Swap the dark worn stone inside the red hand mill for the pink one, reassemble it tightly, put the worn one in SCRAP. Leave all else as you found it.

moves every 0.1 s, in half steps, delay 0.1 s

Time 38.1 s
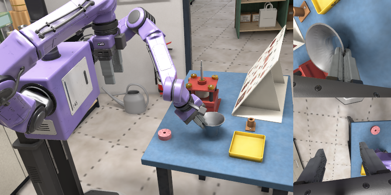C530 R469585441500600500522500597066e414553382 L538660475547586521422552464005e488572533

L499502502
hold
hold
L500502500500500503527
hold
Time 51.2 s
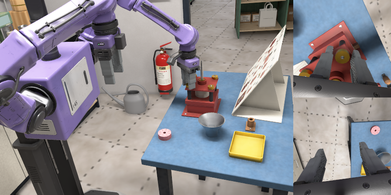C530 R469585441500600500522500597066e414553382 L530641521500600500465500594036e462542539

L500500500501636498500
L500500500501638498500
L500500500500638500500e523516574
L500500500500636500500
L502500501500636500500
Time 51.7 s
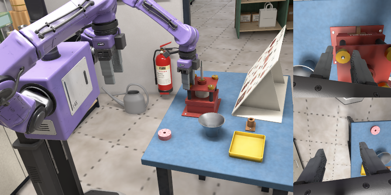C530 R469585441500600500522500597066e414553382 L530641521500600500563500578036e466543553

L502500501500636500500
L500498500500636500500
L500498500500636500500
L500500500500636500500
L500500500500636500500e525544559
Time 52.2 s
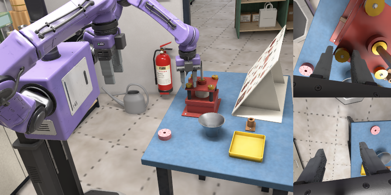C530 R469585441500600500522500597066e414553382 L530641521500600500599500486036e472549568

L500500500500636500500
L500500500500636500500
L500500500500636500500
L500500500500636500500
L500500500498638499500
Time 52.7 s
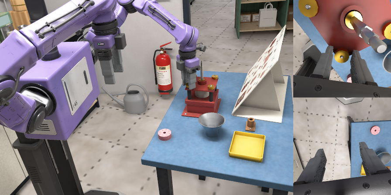C530 R469585441500600500522500597066e414553382 L530641521500600500539500408036e477559579

L500500500500638500500e517550536
L500500500500638500500
L500500500500636500500
L500500500500636500500
L500500500500628500500
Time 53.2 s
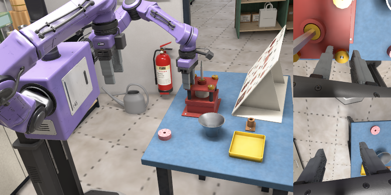C530 R469585441500600500522500597066e414553382 L531641521500600500440500420036e480569586

L500500500500590500500
L500500500500546500500
hold
hold
L500500500500500500500
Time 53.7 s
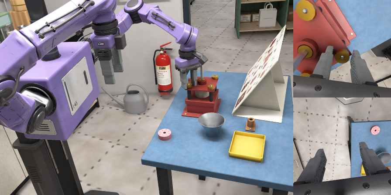C530 R469585441500600500522500597066e414553382 L531641521500600500409500459036e482573588

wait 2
L500500500500454500464
L497500500500408500500e494478492
L498498499500372500500
L498500499500364500500
L500500500500364500500
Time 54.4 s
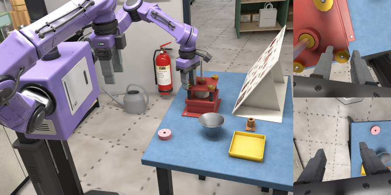C530 R469585441500600500522500597066e414553382 L530641521500600500434500425036e481570586

L500500500500364500500
L498500499500364500500e484460473
L498500499500362500500
L498500499500362500500
L498500499500362500500
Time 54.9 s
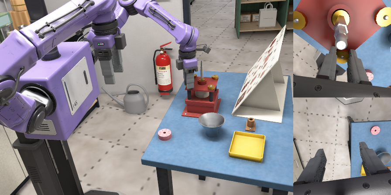C530 R469585441500600500522500598066e414553382 L531641521500600500530500405024e477561581

L498500499500364500500
L498500499500364500500e480458453
L500500497500364500500
L500500497500362500500
L500500497500362500500
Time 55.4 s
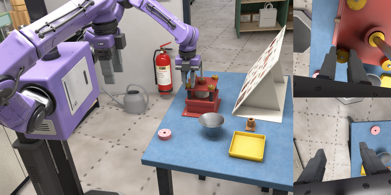C530 R469585441500600500522500597066e414553382 L531641521500600500597500477024e473551571

L500500497500362500500
L500500497500364500500
L500500497500364500500e477476435
L500500497502364501500
L500500497502362501500
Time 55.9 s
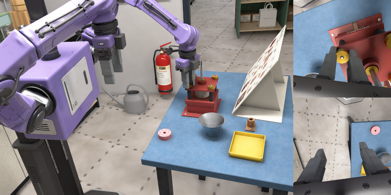C530 R469585441500600500522500597066e414553382 L530641521500600500569500572024e467544557

L500500497502362501500
L500500497500364500500
L500500497500364500500
L498500499502364501500
L500500500502364501500
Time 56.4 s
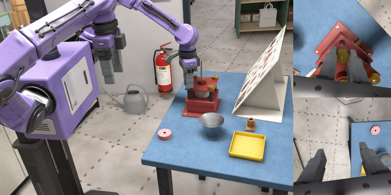C530 R469585441500600500522500597066e414553382 L530641521500600500473500596024e463541542

L500500500502372501500
L500500500502410501500
L500500500503452500500
hold
hold
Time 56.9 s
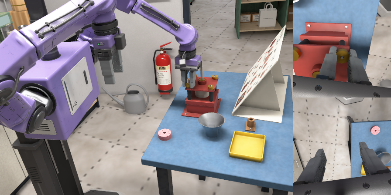C530 R469585441500600500522500597066e414553382 L531641521500600499412500547024e459543531

hold
L498500499500546500512
L498500499500592500500
L500500500500628500500
L500500503500636500500
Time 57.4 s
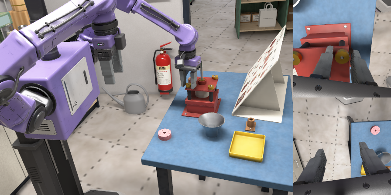C530 R469585441500600500522500597066e414553382 L530641521500600500424500564036e460542533

L502500501500638500500
L500500500500638500500
L500500500500638500500e523508574
L500500500500636500500
L500500500500636500500
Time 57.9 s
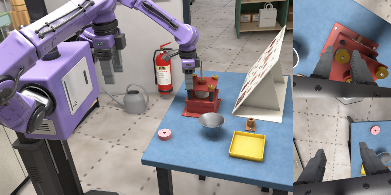C530 R469585441500600500522500597066e414553382 L530641521500600500516500599036e464542548

L500498500500636500500
L500498500500636500500
L500500500500636500500
L502500501500636500500
L500500500500636500500e526538565
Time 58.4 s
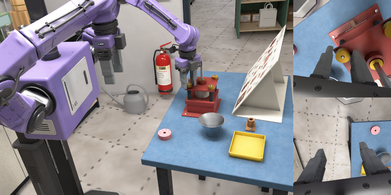C530 R469585441500600500522500597066e414553382 L530641521500600500593500537036e470546562

L500500500498636499500
L500500500498636499500
L500500500500636500500
L500500500500636500500
L500500500500636500500
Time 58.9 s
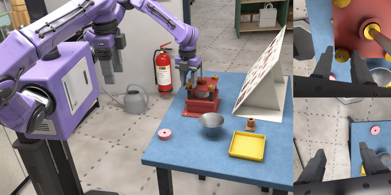C530 R469585441500600500522500597066e414553382 L530641521500600500579500439036e475555575

L500500500500638500500e519550543
L500500500498638499500
L500500500498636499500
L502500501500636500500
L500500500500636500500
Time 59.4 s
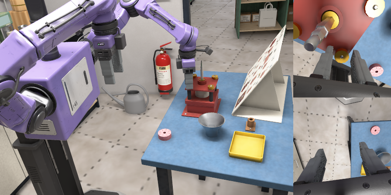C530 R469585441500600500522500597066e414553382 L530641521500600500488500401036e479565584

L500500500500638500500
L500500500500630500500e511542520
L500500500500590500500
L500500500500546500500
hold
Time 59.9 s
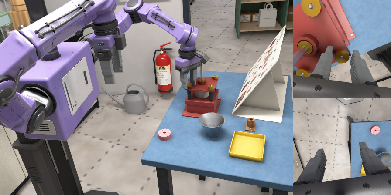C530 R469585441500600500522500597066e414553382 L530641521500600500412500453036e482573588

hold
hold
L500500500500454500464
L500500500500408500500
L500500500500372500500
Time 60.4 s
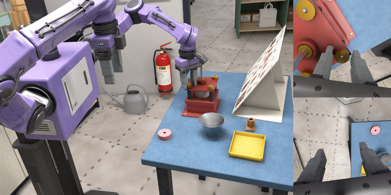C530 R469585441500600500522500597066e414553382 L531641521500600500411500454031e482574588

L500500500500364500500e488460484
L500500500500364500500
L498500499500364500500
L498500499500362500500
L498500499500362500500e482456469
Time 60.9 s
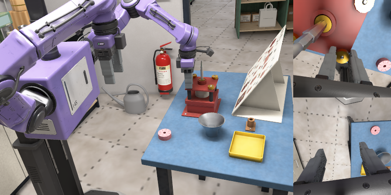C530 R469585441500600500522500598066e414553382 L531641521500600500489500401025e479565584

L498500499500362500500
L498500499500364500500
L498500499500364500500
L498500499500364500500
L500500497500362500500e479460448
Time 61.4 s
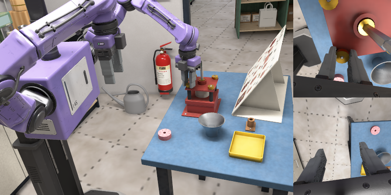C530 R469585441500600500522500598066e414553382 L531641521500600500580500440025e475555575

L500500497500362500500
L500500497500362500500
L500500497500364500500
L500500497500364500500
L500500497500364500500
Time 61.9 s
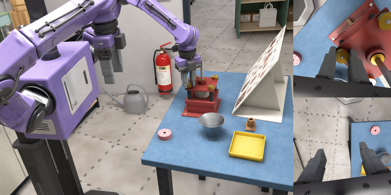C530 R469585441500600500522500597066e414553382 L530641521500600500592500539025e470546563

L500500497500362500500
L500500497500362500500
L500500497500364500500
L500500497500364500500e480496438
L501500498500364500500
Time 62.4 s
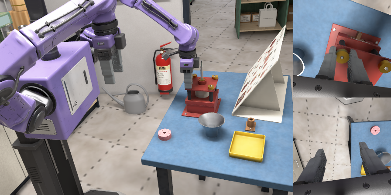C530 R469585441500600500522500597066e414553382 L530641521500600500514500599025e464542547

L501500498500364500500
L501500498500364500500
L500502500500370500500
L500502500500408500500
hold
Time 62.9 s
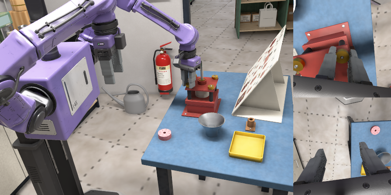C530 R469585441500600500522500597066e414553382 L530641521500600500423500564025e460542534

hold
L500502500500498500500
hold
hold
L500502500500546500511
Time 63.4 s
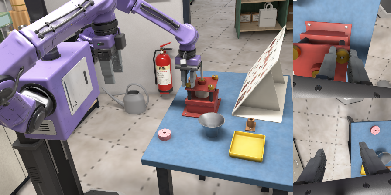C530 R469585441500600500522500597066e414553382 L530641521500600500411500546025e460543531

L500502500500592500500
L500500500500628500500
L500498500500636500500
L500498500500638500500
L500500500500638500500
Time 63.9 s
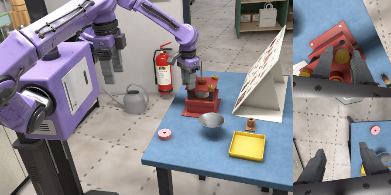C530 R469585441500600500522500597066e414553382 L530641521500600500465500594036e462542539

L500500500500636500500
L502500501500636500500
L502498501500636500500
L500498500498638499500
L500500500500636500500
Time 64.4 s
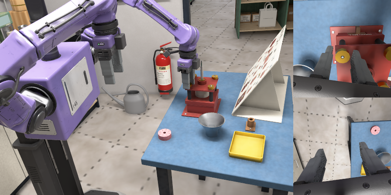C530 R469585441500600500522500597066e414553382 L531641521500600501563500578036e467543554

L500500500500636500500e528530572
L500500500500636500500
L500500500500636500500
L500500500500636500500
L500500500500636500500
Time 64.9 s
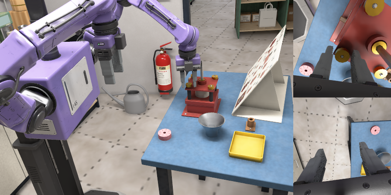C530 R469585441500600500522500597066e414553382 L530641521500600500599500486036e472549569

L500500500500636500500
L500500500500638500500e520548550
L500500500500638500500
L500500500500636500500
L502500501500636500500
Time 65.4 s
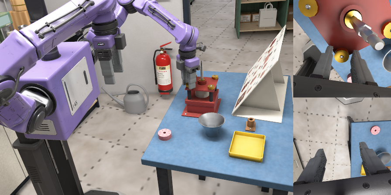C530 R469585441500600500522500597066e414553382 L530641521500600500538500408036e477559579

L500500500500636500500
L500500500500636500500e516548530
L500500500500636500500
L500500500500636500500
L500500500500630500500
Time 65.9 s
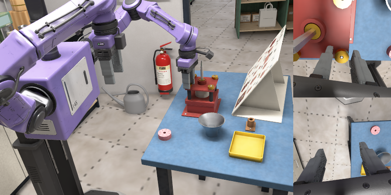C530 R469585441500600500522500597066e414553382 L531641521500600500441500420036e480569586

L500500500500592500500
hold
hold
hold
hold
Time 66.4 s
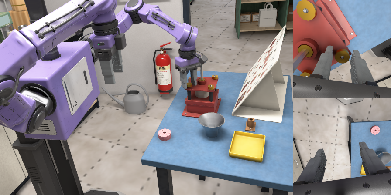C530 R469585441500600500522500597066e414553382 L531641521500600500409500459036e482574588

L500500500499454502464
L500500500499408502500e494478492
L500498500500374500500
L500498500500364500500
L500498500500364500500
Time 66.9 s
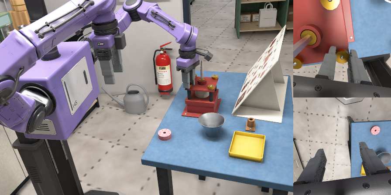C530 R469585441500600500522500597066e414553382 L531641521500600500442500419026e481570587

L498498499500362500500e484458476
L498498499500362500500
L498498499500362500500
L498498499500362500500
L498496499500364500500
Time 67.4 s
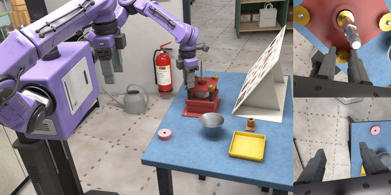C530 R469585441500600500522500598066e414553382 L531641521500600500540500409026e477561581

L498496499500364500500e479456458
L497496497500364500500
L498496496500362500500
L498496496500362500500
L498496496500362500500
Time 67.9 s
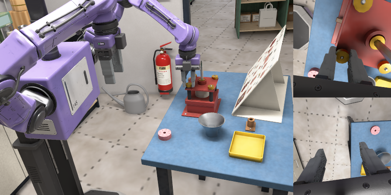C530 R469585441500600500522500597066e414553382 L531641521500600500599500488026e473551571

L500496497500364500500e475468441
L500496497500364500500
L500496497500364500500
L500496497500362500500
L500494497500362500500
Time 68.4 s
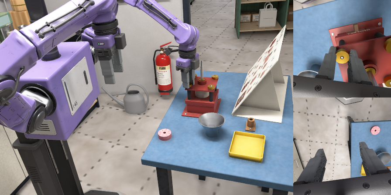C530 R469585441500600500522500597066e414553382 L530641521500600500561500579026e467544557

L500494497500364500500
L501494498500364500500
L501494498500364500500
L501494498500364500500
L501494498501364498500
